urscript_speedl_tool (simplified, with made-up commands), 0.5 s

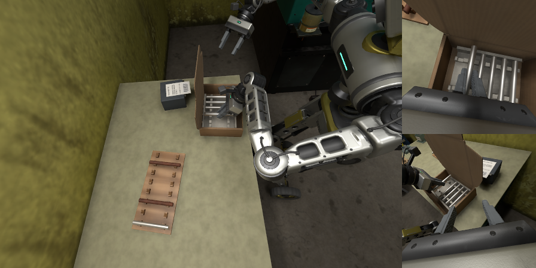R 80 542 715, -52 62 -59, -75 0 66, 60. L 35 657 451, -55 83 -3, 7 8 99, 13. Base. Camera 723, -6 88 47, 100 7 0

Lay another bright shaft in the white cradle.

right: speedl(in_tool([0.000, 0.000, 0.000, 0.00, 0.00, 0.00]), a=5)
right: rq_move(116)
left: speedl(in_tool([-0.013, 0.004, 0.021, 0.00, 0.00, 0.00]), a=5)
left: rq_move(255)
set_base([0.000, 0.000, 0.000])
